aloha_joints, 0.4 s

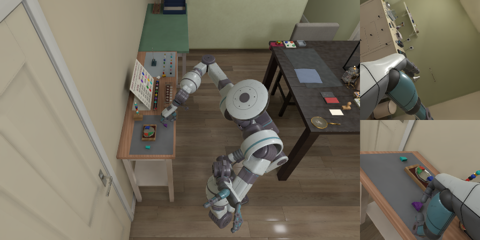R joints -7 92 42 140 61 -62 51, 569 -334 30, 4 0 -100, 99 13 4, 17, tips 24 32 133, 26 84 135, 9 54 92. L joints 76 24 9 142 -53 -99 103, 522 553 419, 77 62 17, 61 -79 11, 119, tips 21 13 152, 30 -130 154, 6 -130 154. Torso joints 290. Base. Camera 768 845 1434, -16 -63 -76, -97 25 -1
[1.335, 0.424, 0.165, 2.471, -0.921, -1.730, 1.792, 1.00, 0.021, 0.013, 0.152, 0.030, -0.130, 0.154, 0.006, -0.130, 0.154, -0.114, 1.598, 0.737, 2.437, 1.070, -1.079, 0.888, 0.14, 0.024, 0.032, 0.133, 0.026, 0.084, 0.135, 0.009, 0.054, 0.092, 0.290, 0.000, 0.000, 0.000]

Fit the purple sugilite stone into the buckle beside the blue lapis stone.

[1.335, 0.424, 0.164, 2.470, -0.922, -1.730, 1.792, 1.00, 0.021, 0.013, 0.152, 0.030, -0.130, 0.154, 0.006, -0.130, 0.154, -0.121, 1.592, 0.728, 2.438, 1.055, -1.069, 0.885, 0.14, 0.024, 0.032, 0.133, 0.026, 0.084, 0.135, 0.009, 0.054, 0.092, 0.290, 0.000, 0.000, 0.000]
